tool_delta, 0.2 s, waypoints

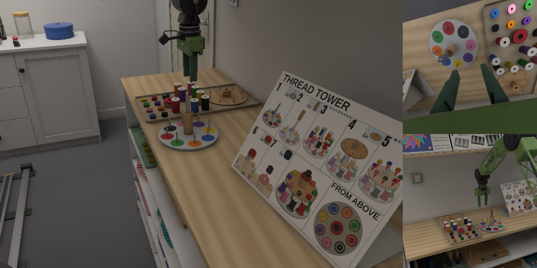R -37 369 1050, 0 100 0, -39 0 92, 46. Base. Camera 1369, 0 48 88, 100 0 0

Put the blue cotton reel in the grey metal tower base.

R475545502500500500500 B500500500
